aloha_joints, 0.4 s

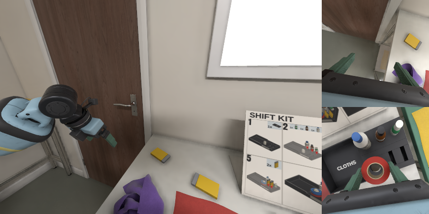R joints 142 99 -85 132 93 -98 41, 366 -455 114, 26 -4 -96, -16 -99 0, 70. L joints 104 71 -43 121 80 -101 45, 493 371 150, 42 1 -91, 1 -100 0, 110. Torso joints 300. Base. Head 19 20. Camera 235 30 421, 89 31 -34, 33 -95 0
[1.822, 1.232, -0.748, 2.120, 1.401, -1.761, 0.780, 1.00, 2.487, 1.733, -1.492, 2.298, 1.618, -1.703, 0.720, 0.63, 0.300, 0.000, 0.000, 0.000, 0.333, 0.350]

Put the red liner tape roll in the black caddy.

[1.823, 1.231, -0.749, 2.121, 1.401, -1.761, 0.780, 1.00, 2.476, 1.735, -1.499, 2.303, 1.608, -1.689, 0.724, 0.54, 0.300, 0.000, 0.000, 0.000, 0.333, 0.350]
